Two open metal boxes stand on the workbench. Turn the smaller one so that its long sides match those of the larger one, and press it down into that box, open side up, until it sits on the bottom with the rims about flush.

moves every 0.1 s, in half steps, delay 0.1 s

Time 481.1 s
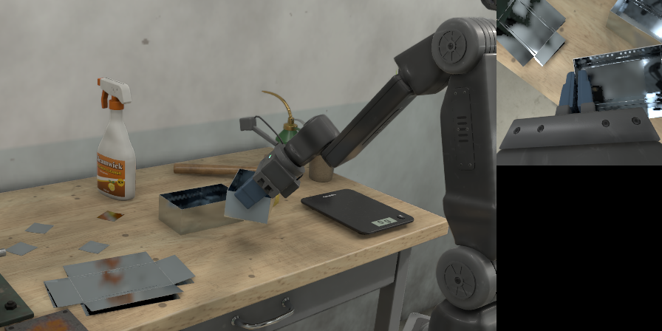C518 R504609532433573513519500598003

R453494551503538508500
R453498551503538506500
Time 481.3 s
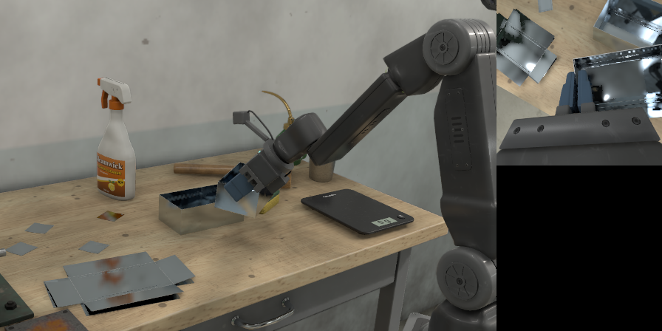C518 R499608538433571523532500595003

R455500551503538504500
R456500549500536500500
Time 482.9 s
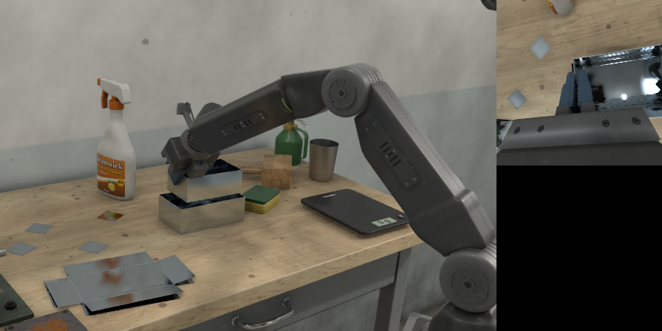C518 R471614568462577551581501559003

R502510502502498498500
R502522502
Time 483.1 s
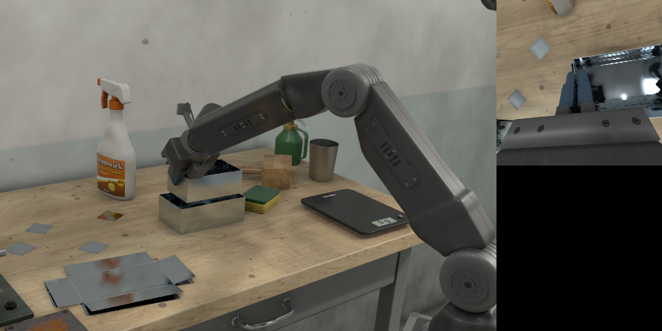C518 R471614568462577551581501559003

R502528502
R502532502
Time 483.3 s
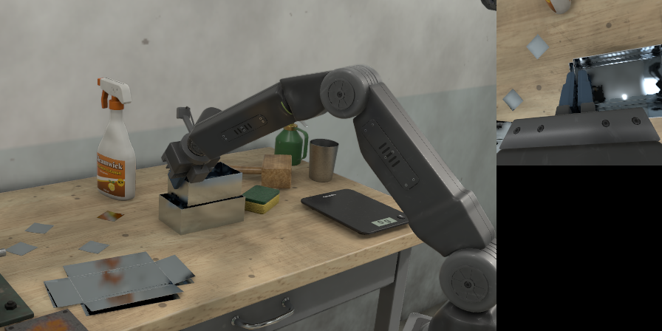C518 R471617569462577551580500560003

R502530502
R502532502
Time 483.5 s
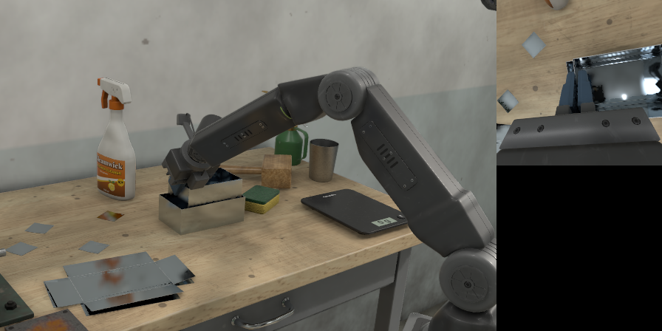C518 R471620569462577551580500560003

R504532501
R502532502
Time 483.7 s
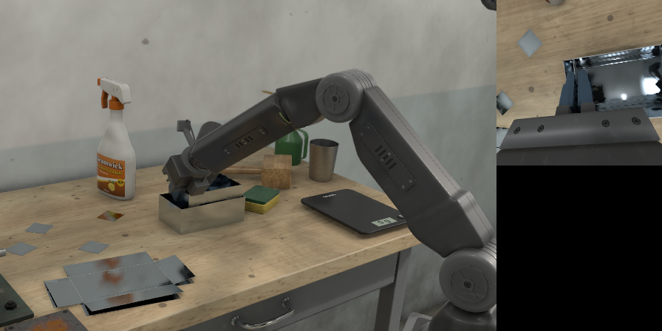C518 R471624569462577551580500560003

R500530502
R502524500
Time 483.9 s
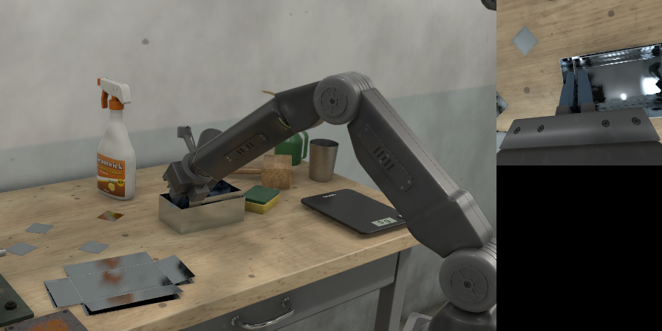C518 R472627569462577551580500560003

R502514500
R500508500
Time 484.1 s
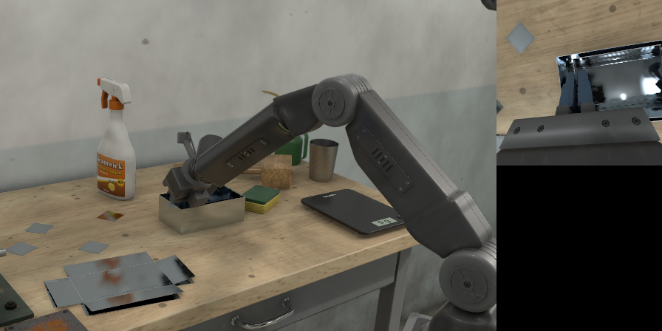C518 R472630569462577551580500560003

R500506502
hold
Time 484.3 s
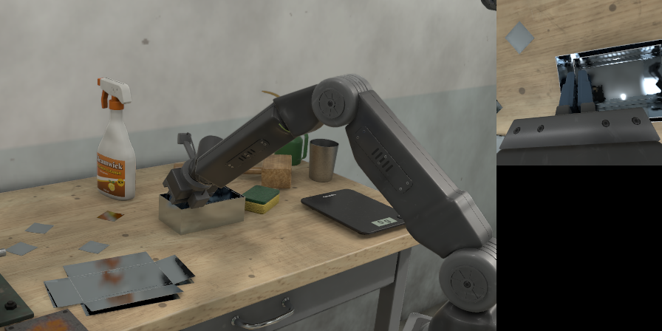C518 R472630569462577551580500560003

hold
R500500500
hold
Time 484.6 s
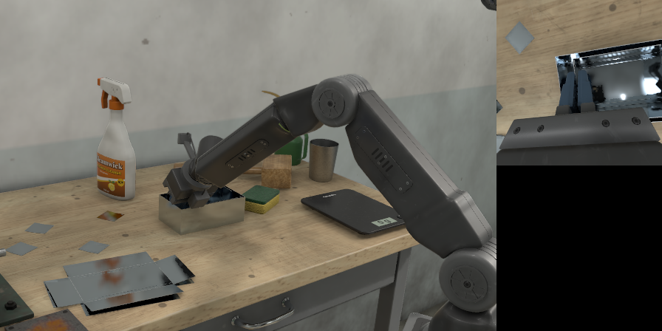C518 R472630569462577551580500560003

hold
hold
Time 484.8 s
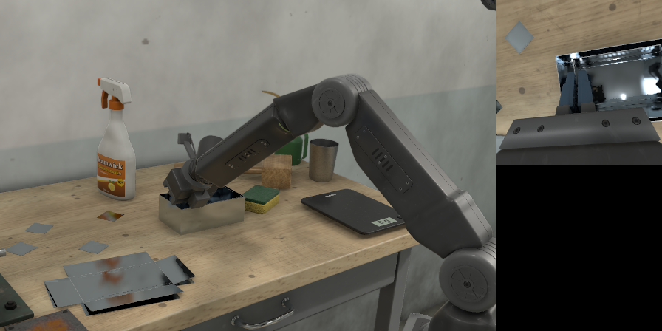C518 R472630569462577551580500560003

R500500500
hold
hold
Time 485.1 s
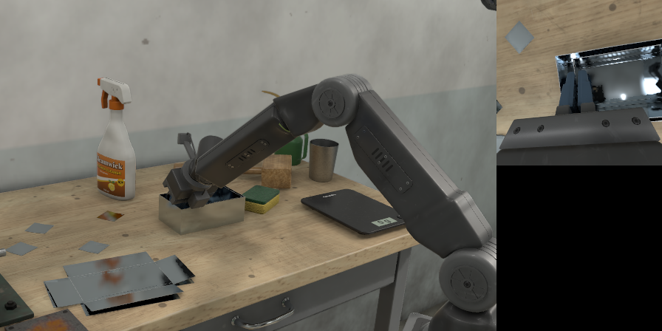C518 R472630569462577551580500560003

hold
R500500500500500500510
R500500500500500500505
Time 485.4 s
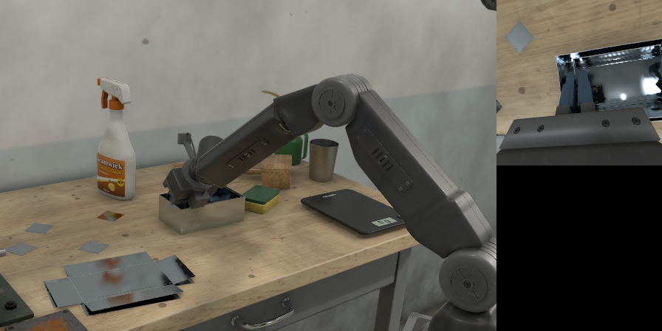C518 R472630569462577551580500560003

hold
R498492502
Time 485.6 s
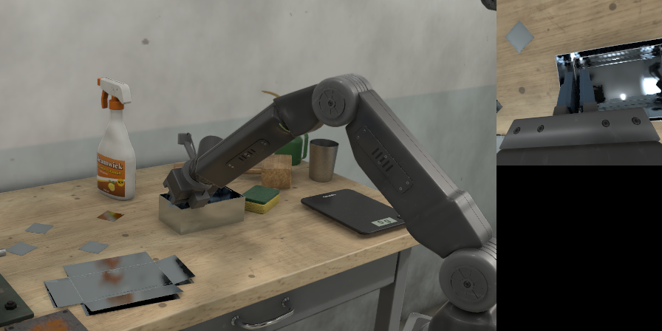C518 R472630569462577551580500560011

R498482502
R498466500
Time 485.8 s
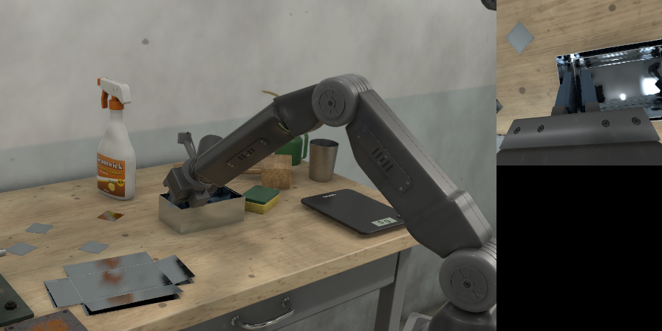C518 R472629569462577551580500560006

R502450498500502500500
R507430493
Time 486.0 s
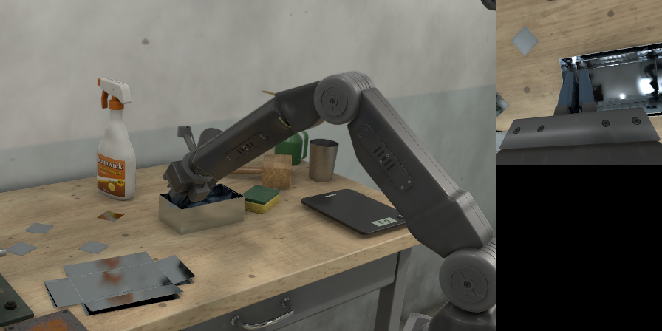C518 R472625569462577551580500559005

R512420486500500500540
R514426479500500500540
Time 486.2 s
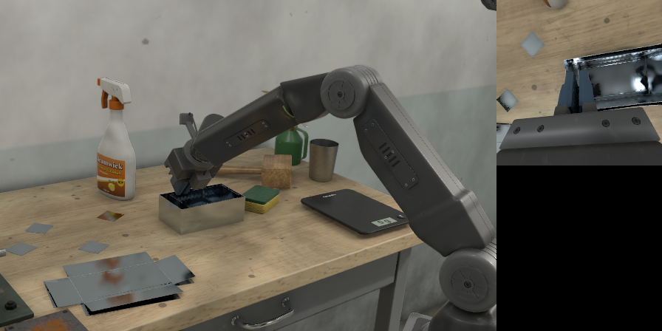C518 R473617568463577552581500559005

R516440475500500500540
R514458479500500500540
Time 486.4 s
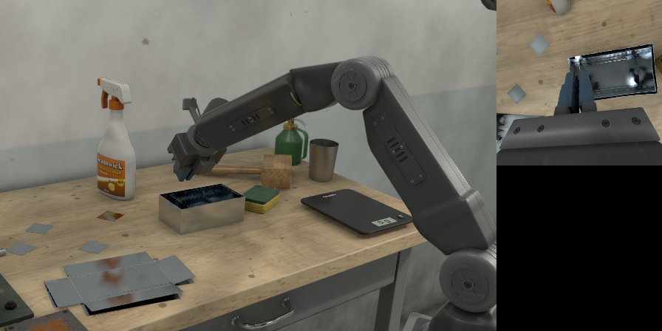C518 R474609566462577552581500559005

R510474488500500500540
R505490495500500500538
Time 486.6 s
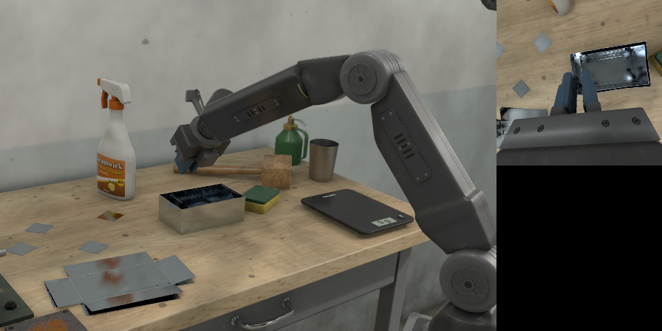C518 R476605563462577552581500559017

R502498498
hold
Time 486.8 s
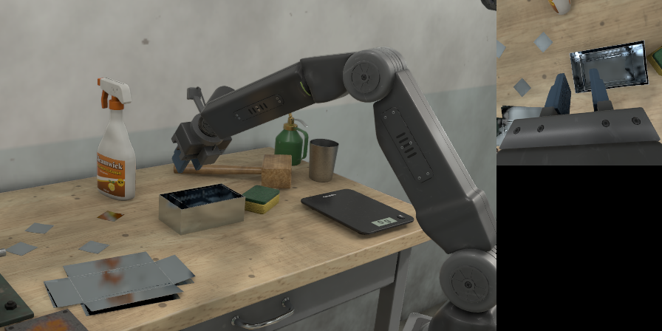C518 R476604563462577552581500559035

hold
hold
